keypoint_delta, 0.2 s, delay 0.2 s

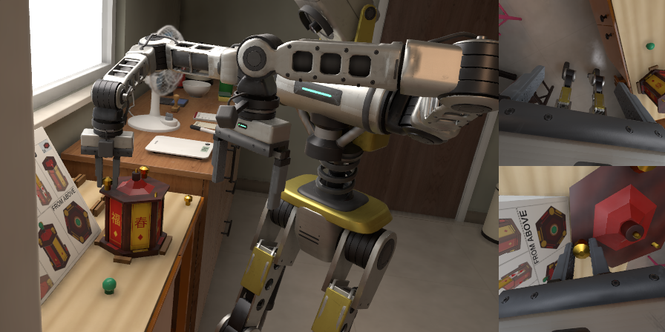R -278 466 1029, 1 100 0, 99 -1 15, 23. L 30 301 702, 0 100 0, -75 0 66, 110. Base. Camera 1373, 4 35 94, 99 -12 0

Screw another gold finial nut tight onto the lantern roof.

R500500500490500501510500499 L500500500 B500500500
